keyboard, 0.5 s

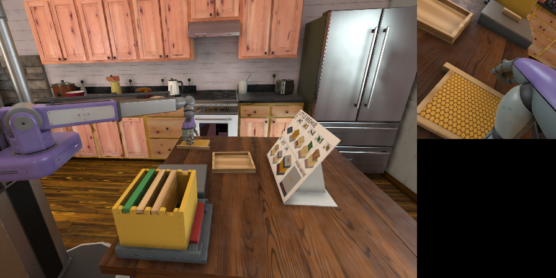R -93 452 1147, 20 98 -3, -16 0 -99, 93, tips 15 -22 116, 21 116 112, 4 117 116, -13 117 112, -28 113 90. Base. Camera 494, -1 37 93, 100 3 0

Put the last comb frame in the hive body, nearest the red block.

> f18 s1 l1 x1 thumb 0 2 1 index 0 -4 2 middle 0 -2 1 ring 0 -1 1 little 0 -2 1
